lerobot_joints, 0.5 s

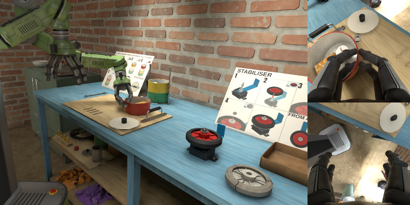R joints -13 -54 96 77 109 163 142, 368 -122 219, 2 4 -100, 93 -38 1, 126, tips 18 -74 147, 18 74 147, -18 74 147, -18 -74 147. L joints 10 -2 51 37 73 -99 19, 572 113 55, 20 -65 -73, -98 -13 -15, 0, tips 18 6 147, 18 -10 147, -18 -9 147, -18 8 147. Torso joints 743. Base. Camera 687 -965 396, 3 95 -29, 100 -2 4
{"right_j1.pos": -12.9, "right_j2.pos": -53.6, "right_j3.pos": 96.3, "right_j4.pos": 77.3, "right_j5.pos": 108.5, "right_j6.pos": 163.4, "right_j7.pos": 142.5, "right_grip.pos": 100, "right_thumb_x.pos": 18.4, "right_thumb_y.pos": -73.8, "right_thumb_z.pos": 146.7, "right_index_x.pos": 18.4, "right_index_y.pos": 73.7, "right_index_z.pos": 146.7, "right_middle_x.pos": -18.4, "right_middle_y.pos": 73.7, "right_middle_z.pos": 146.7, "right_ring_x.pos": -18.4, "right_ring_y.pos": -73.7, "right_ring_z.pos": 146.7, "left_j1.pos": 10.2, "left_j2.pos": -1.7, "left_j3.pos": 50.8, "left_j4.pos": 36.6, "left_j5.pos": 73.5, "left_j6.pos": -98.7, "left_j7.pos": 19.4, "left_grip.pos": 0, "left_thumb_x.pos": 18.4, "left_thumb_y.pos": 5.6, "left_thumb_z.pos": 146.9, "left_index_x.pos": 18.4, "left_index_y.pos": -10.3, "left_index_z.pos": 147.0, "left_middle_x.pos": -18.4, "left_middle_y.pos": -8.8, "left_middle_z.pos": 146.7, "left_ring_x.pos": -18.4, "left_ring_y.pos": 7.7, "left_ring_z.pos": 147.0, "t1.pos": 742.6, "forward.pos": 0.0, "left.pos": 0.0, "turn_left.pos": 0.0}

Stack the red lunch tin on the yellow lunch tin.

{"right_j1.pos": -12.9, "right_j2.pos": -53.8, "right_j3.pos": 96.3, "right_j4.pos": 77.5, "right_j5.pos": 108.5, "right_j6.pos": 163.4, "right_j7.pos": 142.5, "right_grip.pos": 100, "right_thumb_x.pos": 18.4, "right_thumb_y.pos": -73.8, "right_thumb_z.pos": 146.7, "right_index_x.pos": 18.4, "right_index_y.pos": 73.6, "right_index_z.pos": 146.7, "right_middle_x.pos": -18.4, "right_middle_y.pos": 73.6, "right_middle_z.pos": 146.7, "right_ring_x.pos": -18.4, "right_ring_y.pos": -73.6, "right_ring_z.pos": 146.7, "left_j1.pos": 10.4, "left_j2.pos": -4.7, "left_j3.pos": 57.9, "left_j4.pos": 38.2, "left_j5.pos": 76.2, "left_j6.pos": -104.6, "left_j7.pos": 26.0, "left_grip.pos": 0, "left_thumb_x.pos": 18.6, "left_thumb_y.pos": -21.4, "left_thumb_z.pos": 128.1, "left_index_x.pos": 18.4, "left_index_y.pos": 31.5, "left_index_z.pos": 117.2, "left_middle_x.pos": -18.4, "left_middle_y.pos": 32.0, "left_middle_z.pos": 117.8, "left_ring_x.pos": -18.4, "left_ring_y.pos": -30.1, "left_ring_z.pos": 117.8, "t1.pos": 742.7, "forward.pos": 0.2, "left.pos": 0.0, "turn_left.pos": 0.0}
